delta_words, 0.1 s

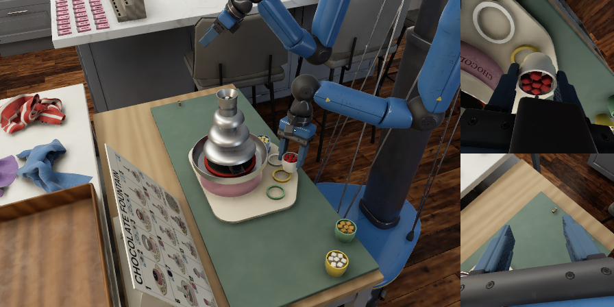R -89 502 1192, -69 70 18, 25 0 97, 68. L 157 742 848, -12 98 -17, 79 -1 -61, 50. Base. Camera 835, -2 64 76, 100 3 0

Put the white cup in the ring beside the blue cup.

R right 0 L left 24 down 7 away 50 cw 9 close 10 B500500500
